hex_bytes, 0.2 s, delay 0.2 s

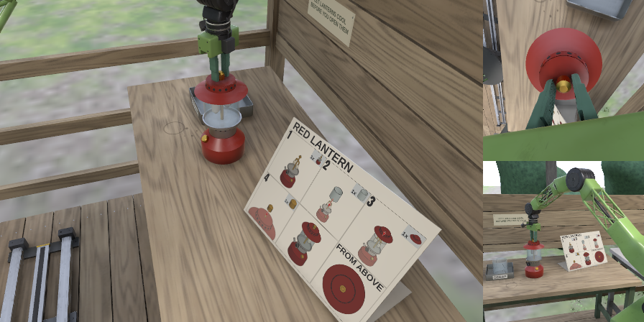R -60 529 953, 0 100 0, 67 0 74, 30. Camera 800, 0 66 75, 100 0 0

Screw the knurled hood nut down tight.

8008008008017FF40AB6A
